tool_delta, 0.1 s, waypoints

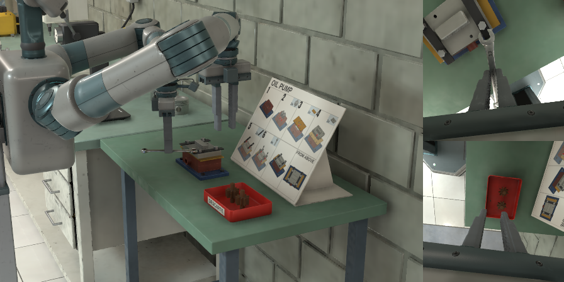R 34 513 1696, 0 100 0, 91 0 41, 30. L -134 664 1949, 1 100 0, 5 0 -100, 13. Camera 756, 0 31 95, 100 0 0

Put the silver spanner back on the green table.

R500500500500500500500 L499491477500500500487
